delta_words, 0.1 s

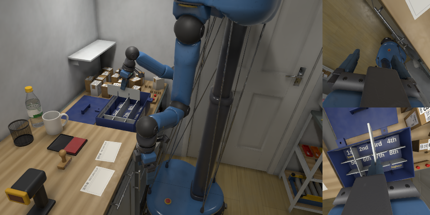R -185 623 1188, -25 97 7, 29 0 96, 3. L -19 698 624, 0 100 0, -38 0 93, 94. Base. Camera 1639, 3 53 85, 100 -6 0

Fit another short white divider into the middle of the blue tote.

R right 12 down 8 near 28 ccw 5 close 3 L right 0 B500500500
